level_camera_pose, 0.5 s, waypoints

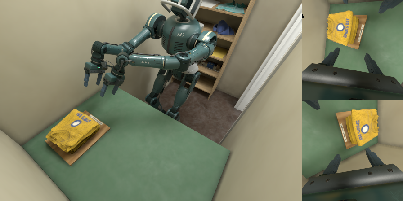R -324 604 687, -31 86 -40, -49 -51 -71, 77. L -217 605 611, -44 85 -29, 50 50 71, 77. Base. Camera 1633, 2 73 68, 100 -3 0
R419651422469586460451449429077 L446651403456585471550550571077 B500500500

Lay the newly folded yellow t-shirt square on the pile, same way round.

done
